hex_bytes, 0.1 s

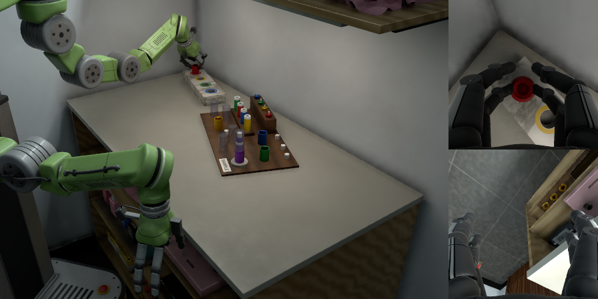R -143 716 724, 0 100 0, 28 0 96, 126, tips 18 -74 147, 18 74 147, -18 74 147, -18 -74 147. L -126 675 1875, 23 80 56, 93 0 -38, 21, tips 18 18 147, 18 -18 146, -18 -20 147, -18 20 147. Base. Camera 1556, 0 51 86, 100 1 0

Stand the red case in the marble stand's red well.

8008008008008008000008008008008008008008008008008008008007E8802824800800800D64800800800800800800800800800800800800800800800
